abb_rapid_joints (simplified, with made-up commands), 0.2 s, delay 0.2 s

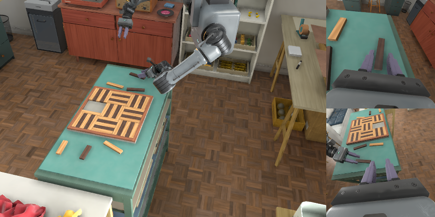R joints 52 80 -62 94 -46 38 -137, 499 -368 217, 30 76 -57, 93 -36 0, 29. L joints 54 8 -120 99 32 -60 -114, 388 -158 39, 68 -48 -55, -58 -81 0, 38. Torso joints 466. Base. Camera 533 1510 1234, -13 -73 -67, -99 15 4
T_ROB_R: MoveAbsJ [52.2,80.2,-62.2,94.1,-46.1,37.9,-136.6], v10, fine, tool0;
T_ROB_R: g_MoveTo 29.3;
T_ROB_L: MoveAbsJ [54.4,8.3,-119.6,98.9,31.6,-60.5,-114.2], v10, fine, tool0;
T_ROB_L: g_MoveTo 38.3;
Set_torso [466.5];
Set_base [0.0,0.0,0.0];

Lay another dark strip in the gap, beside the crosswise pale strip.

T_ROB_L: MoveAbsJ [53.9,8.1,-119.9,97.7,31.7,-59.6,-113.9], v30, fine, tool0;
Set_base [0.2,-0.1,0.0];
